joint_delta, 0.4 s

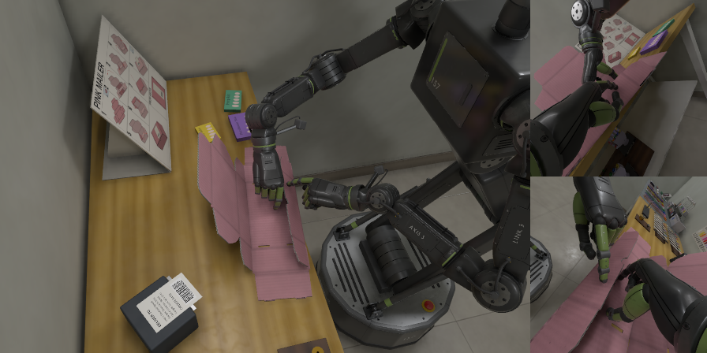R joints 42 20 -48 78 72 -73 -54, 477 -37 777, 0 1 -100, 2 100 1, 42, tips 12 7 124, 15 85 126, 6 43 73, -10 40 64, -21 39 59. L joints 11 32 -56 117 -6 -41 37, 388 7 775, 33 -23 -91, -72 56 -41, 0, tips 32 -78 95, 29 -117 118, 5 -40 64, -10 -38 58, -22 -37 54. Torso joints 413. Base. Camera 688 620 1680, -17 -62 -77, -97 23 4

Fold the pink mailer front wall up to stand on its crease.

R493501501494504504492499t502501501i500500500m500500499r500500499l501500500 L507506496516515479494500t500500501i499508504m500500500r500500500l500500500 B500500500
